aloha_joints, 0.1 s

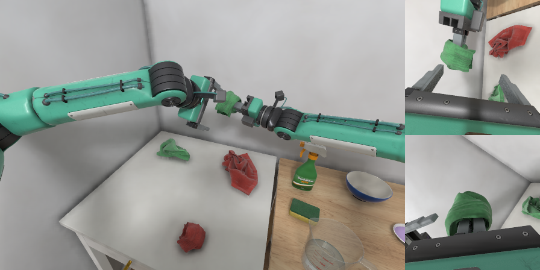R joints 101 26 -109 83 65 21 86, 751 64 1149, 40 91 7, 61 -21 -76, 4. L joints 103 43 -86 113 61 -62 -36, 667 102 1162, 75 -33 -57, -52 25 -82, 110. Torso joints 590. Base. Head 12 32. Camera 144 19 1403, 83 18 -53, 21 -98 0
[1.806, 0.751, -1.494, 1.964, 1.068, -1.086, -0.627, 1.00, 1.766, 0.450, -1.906, 1.443, 1.137, 0.362, 1.495, 0.04, 0.590, 0.000, 0.000, 0.000, 0.210, 0.559]

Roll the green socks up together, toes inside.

[1.849, 0.706, -1.490, 1.891, 1.154, -1.143, -0.693, 1.00, 1.766, 0.451, -1.907, 1.444, 1.138, 0.362, 1.496, 0.04, 0.590, 0.000, 0.000, 0.000, 0.210, 0.559]
